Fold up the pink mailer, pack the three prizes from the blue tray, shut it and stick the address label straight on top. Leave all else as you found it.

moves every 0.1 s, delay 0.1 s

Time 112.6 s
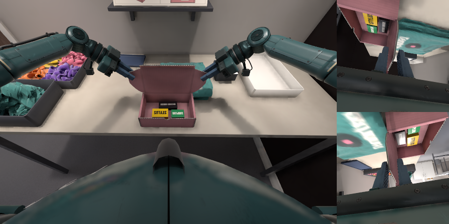C552 R531589367429571505497504400011e603542297 L463588370571570504498496600011e392542300 E500552

hold
R500501499501502500500 L500501500500498500500
R500501496502511500500 L500501497502489500500
R500502493503519501500 L500502493503481500500e476492480
R499502492503520502500 L501502491503480499500
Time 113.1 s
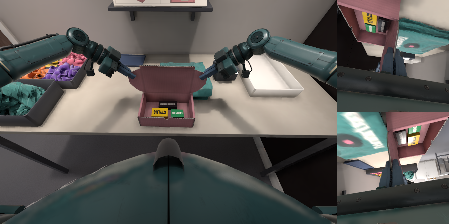C552 R531589366430571510490505401002e606541295 L463588369571570510491495599002e389541297 E500552

R499502493502518502500 L501502493502482499500
R499502495502516502500 L501503495501483499500
R499502495502516502500e509488491 L501503495501484499500
R499502495501516503500 L501503495501484499500
R498502495500516503500 L501503496500484499500e497484498
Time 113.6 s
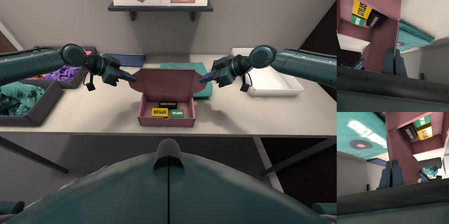C551 R530588363437567540455510411002e615535286 L464587365564566539456490589002e379535288 E500552

R498502495500516503500 L501503497499484499500e499485500
R497502494500516503500 L502503496499483499500
R497502494500515503500 L502503496500483499500
R496503495500515503500 L502504496499484499500
R496503496500516503500 L502504497499484499500
